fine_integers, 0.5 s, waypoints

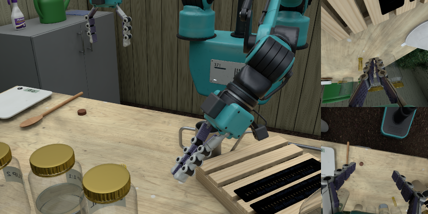R 536 -282 220, -1 0 -100, 2 100 0, 107. L 866 84 89, 43 -46 -78, 74 68 0, 4. Camera 1326 258 459, -81 -38 -44, -42 91 -1
53563,-28188,22027,-253,-31337,-72,10657,86635,8440,8878,10039,22868,-3535,438

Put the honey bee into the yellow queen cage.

60562,-34998,9025,-800,-31435,47,4268,87671,3737,11318,8106,21742,-3651,0
